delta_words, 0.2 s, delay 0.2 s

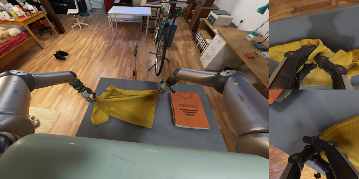R 254 753 506, -22 97 15, -59 -1 -80, 0, tips 0 8 140, 23 -15 138, 0 22 152, -23 -14 139. L -378 763 416, 33 94 -12, 35 -1 94, 3, tips 0 9 145, 23 -2 146, 0 -12 149, -23 2 145. Base. Head 5 55. Camera 835, 0 82 57, 100 0 0

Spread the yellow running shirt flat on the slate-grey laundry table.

R right 14 down 3 near 1 tipaway 0t500515486i500500500m500464485r500500500 L left 7 down 1 away 3 tipright 1 close 3t500497498i500501500m500509496r500499500
